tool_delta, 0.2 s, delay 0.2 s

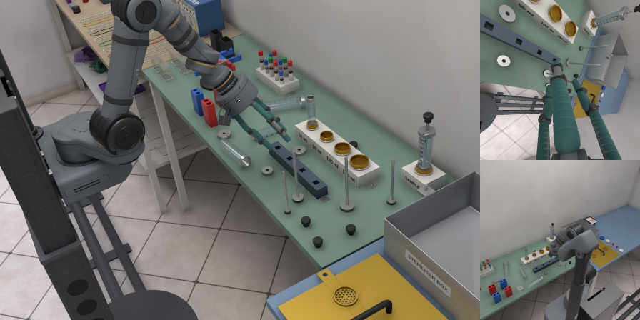R -11 880 1237, 57 81 -10, 81 -54 22, 57. Base. Camera 1069, -8 60 79, 99 13 0

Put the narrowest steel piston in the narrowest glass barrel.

R464491498524502560500
